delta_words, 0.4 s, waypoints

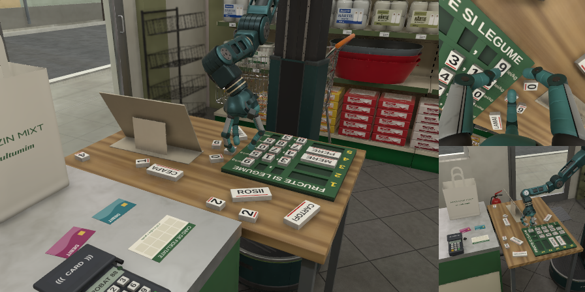R 61 424 929, -1 100 -3, -96 0 29, 46, tips 0 -32 152, 27 16 152, -27 16 153. Base. Camera 500, 0 42 91, 100 0 0

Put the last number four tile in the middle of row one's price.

R left 2 down 2 near 3 tipaway 0 open 1t500500500i500500500m500500500 B583500500
